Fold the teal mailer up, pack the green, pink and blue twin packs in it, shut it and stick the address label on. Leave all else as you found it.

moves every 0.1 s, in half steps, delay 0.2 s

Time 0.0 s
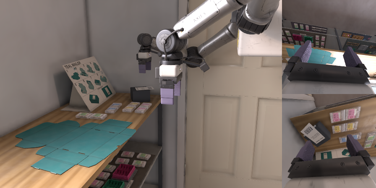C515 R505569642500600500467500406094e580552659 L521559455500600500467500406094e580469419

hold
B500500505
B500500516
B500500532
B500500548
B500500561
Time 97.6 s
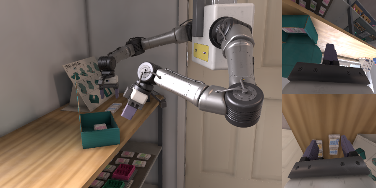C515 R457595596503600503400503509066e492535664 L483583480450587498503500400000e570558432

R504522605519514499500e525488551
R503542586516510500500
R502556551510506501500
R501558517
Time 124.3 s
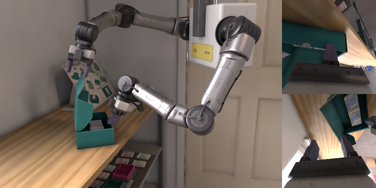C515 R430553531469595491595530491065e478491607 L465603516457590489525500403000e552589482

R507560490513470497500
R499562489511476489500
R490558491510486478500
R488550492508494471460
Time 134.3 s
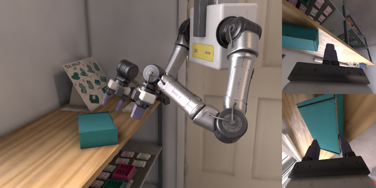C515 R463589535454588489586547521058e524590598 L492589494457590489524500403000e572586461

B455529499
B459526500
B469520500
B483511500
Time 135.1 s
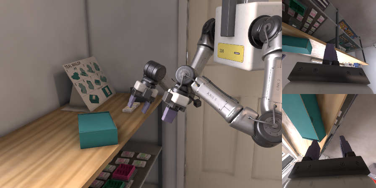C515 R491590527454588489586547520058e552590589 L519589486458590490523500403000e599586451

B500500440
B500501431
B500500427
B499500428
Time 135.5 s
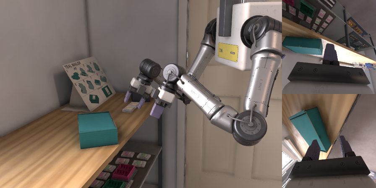C515 R486590546453588496588547507058e556590598 L508589502457590496509500400000e585586455

B499500434
B500500443
B500500455
B500500471
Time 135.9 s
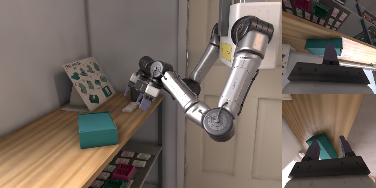C515 R486590574453588505588547490058e565590610 L499589526457590505489500401000e564586465

B500500488
hold
hold
hold
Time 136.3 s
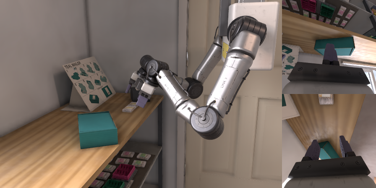C515 R487590583454588509587547483058e569590615 L496589535457590508482500402000e555586470

hold
R510490524487518503478 L497498489500498500500
R523482546474538505500 L493496473
R532486563462552508500 L490496462499496502500
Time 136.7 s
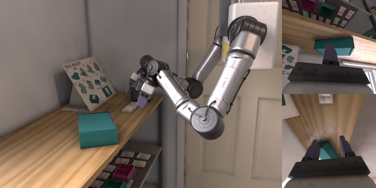C515 R487590583454588509586547482058e569590615 L496589534457590508482500402000e555586470

R534492570458558509500 L489496459499496502500
R533496576456562508500 L488494455499494502500
R533494576456562508500 L486494453501494502500
R533494574456562508500 L487494451501494502500
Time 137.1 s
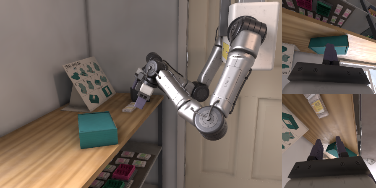C515 R494587597450587502569541440036e578595614 L494588526456590506484499401000e557585465

R535496574458562509500e545518494 L489494451499494502500
R533496576458562509500e541514495 L486494453499494502500
R532494578457562511500e537510486 L486496454499494502500
R533492576456562510500e533510493 L486496453499496502500
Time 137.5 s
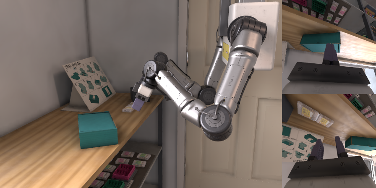C515 R501586612444583499531520407036e588599611 L491587516454589505489500401000e559582459

R535494574456562508500e529508500 L485494448499496502500
R534494578456560508500e527508508 L487494451501494502500
R534494578458562509500e525508513 L486494453501494502500
R534494578458562509500e520508510 L486494453499494502500
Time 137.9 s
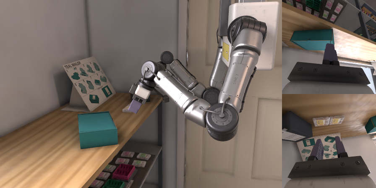C515 R509584628438578499487489402036e595601609 L488586506453588503492500400000e562579453

R532494578456562508500e515506506 L487494451499494502500
R533496576456560510500e512504508 L487494451499494502500
R534494578456562508500e513506520 L487494451499494502500
R536494579456562508500e501500504 L487496457
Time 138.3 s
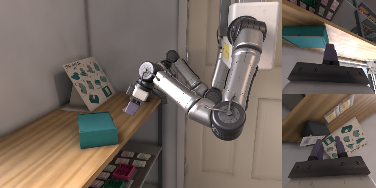C515 R516583644433574504449458425036e599603611 L485585496452588502497500400000e564576447

R534496578458560509500e496498501 L489496459499496502500
R527510568462556508500e502502501 L488494461499496502500
R519526559467546507500e504502495 L491496466500496500500
R506544539480528505500e511500484 L494496471502496501500
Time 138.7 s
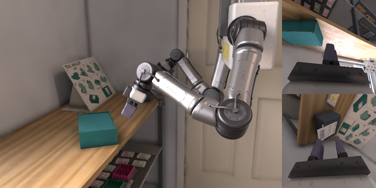C515 R524582660431571511429436469036e600603613 L482583487451587500500500400000e567573443

R494552515e528504495 L494496478499496502500
R493540502e534508512 L496498484499498502500
R498520501e526506518 L498500493
Re511504511
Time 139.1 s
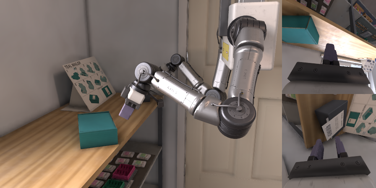C515 R524591667431571514428432490036e603603612 L480583481450587499502500400000e568571441

R498500499500500500500
hold
hold
R484518504500502500500
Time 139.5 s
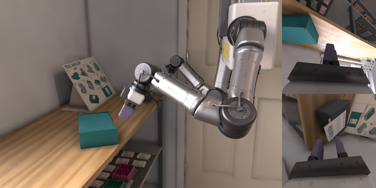C515 R524592667431571514428432489036e606604614 L480583481450587499502500400000e568571440

R467534505500504500500
R459540505
R463534506
R471526506
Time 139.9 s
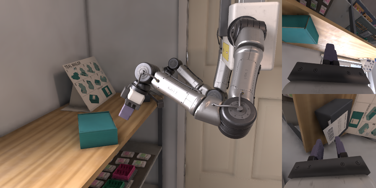C515 R520597668431571515427432491036e605604614 L480583481450587499502500400000e568571440

R478516506
R483504501
R488494499
R492482498
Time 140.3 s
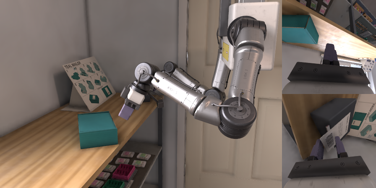C515 R514602669431571515427432491036e602604614 L480583481450587499502500400000e568571440

R496476499
hold
R498494499
hold
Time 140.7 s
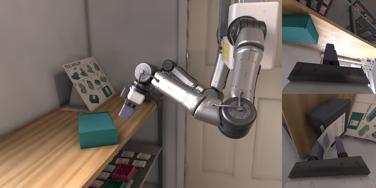C515 R512598669431571516428432491036e600603615 L480583481450587499502500400000e568571440

R500500500500500500464
hold
hold
hold
hold
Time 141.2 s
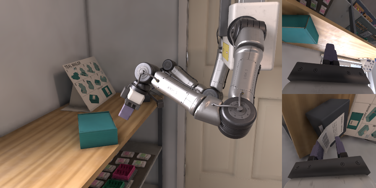C515 R512598669431571516427432491036e599603615 L480583481450587499502500400000e568571440

hold
hold
hold
hold
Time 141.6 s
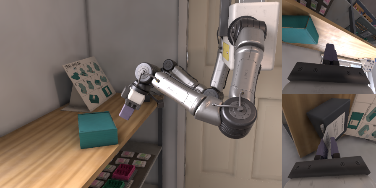C515 R513597669431571516427432491009e600603615 L481583481450587499502500400000e568571440

hold
hold
hold
R496480501
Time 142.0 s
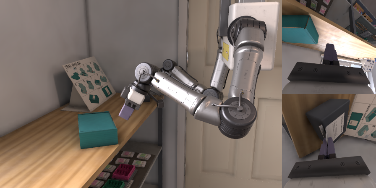C515 R513598669431571516428432490000e599603615 L480583481450587499502500400000e568571440

R496456501
R496428501
R499414502
R502410501
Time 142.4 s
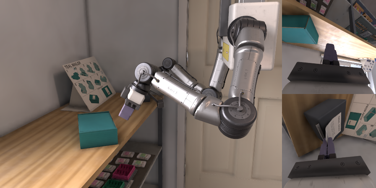C515 R512593669431571516428432490000e597603616 L480583481450587499502500400000e568571440

R502422501
R502454501
R500484500
hold
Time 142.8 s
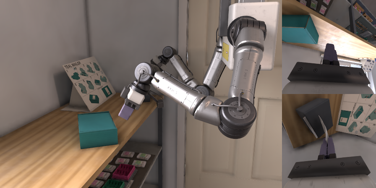C515 R512576669431571516428432491000e587600621 L480583481450586499502500400000e568571440

hold
B500500501
B500500509
B500500523
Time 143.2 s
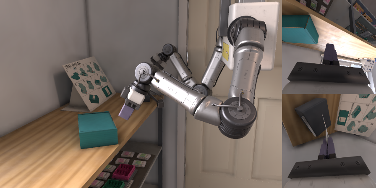C515 R512574669431571516427432491000e586599621 L480583481450587499502500400000e568571440

B500500540
B500500554
B500500565
B500500571
